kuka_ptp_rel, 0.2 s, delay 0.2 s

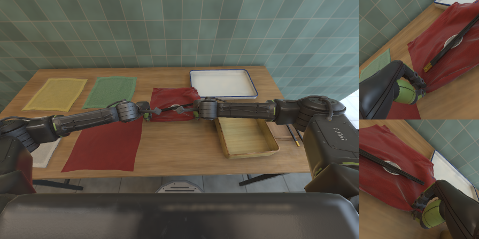R joints 69 33 -98 107 27 -72 88, 483 -88 16, 1 -1 -100, 100 1 1, 0, tips 16 32 123, 23 45 124, 7 44 124, -10 43 56, -22 42 51. L joints 58 48 -85 114 26 -67 78, 470 161 17, 0 -4 -100, -100 0 0, 0, tips 14 -37 125, 23 -50 125, 6 -51 125, -10 -43 56, -22 -42 51. Torso joints 450. Base. Head 0 57. Camera 94 0 585, 54 0 -84, 0 -100 0

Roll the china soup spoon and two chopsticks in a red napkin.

R: PTP_REL {A1 -0.16, A2 0.09, A3 -0.02, A4 0.41, A5 -0.22, A6 -0.27, A7 0.21}
L: PTP_REL {A1 -0.12, A2 0.19, A3 0.01, A4 0.44, A5 -0.14, A6 -0.21, A7 0.16}
